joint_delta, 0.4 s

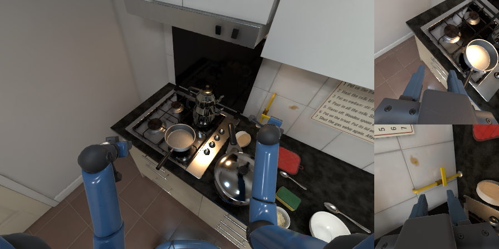R joints 12 9 110 -23 -63 114, 617 -407 309, 71 -51 -50, -40 29 -87, 40. L joints 7 -3 145 1 -100 -1, 471 259 348, 66 6 -74, 10 -100 0, 46. Torso joints 839. Base. Head 0 50. Camera 109 -1 911, 64 0 -77, 0 -100 0

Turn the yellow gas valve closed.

R500501499500501500500 L499500499499500500500 B500500500 E501500
